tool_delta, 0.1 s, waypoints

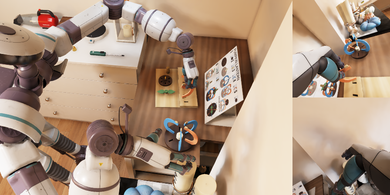R 70 727 368, 55 66 52, 67 2 -74, 119, tips 21 -14 152, 30 130 154, 6 130 155. L 212 1054 919, 1 100 1, -37 0 93, 1, tips 21 -46 153, 34 -67 155, 9 -68 155. Base. Camera 1253, -2 79 62, 100 3 0

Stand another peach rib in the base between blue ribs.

R500500500501501499500t500500500i500500500m500500500 L529461496502499465499t501487496i499506498m499505497 B501501500
